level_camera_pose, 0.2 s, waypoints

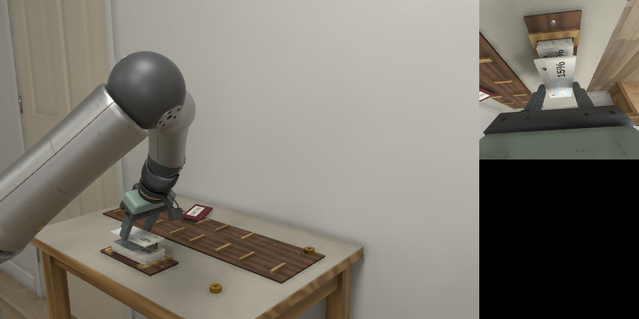R -243 397 1010, -41 84 36, -66 0 -75, 55. Base. Camera 466, 0 22 97, 100 1 0
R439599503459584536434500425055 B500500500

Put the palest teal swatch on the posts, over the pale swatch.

R440602502459584536434500425045
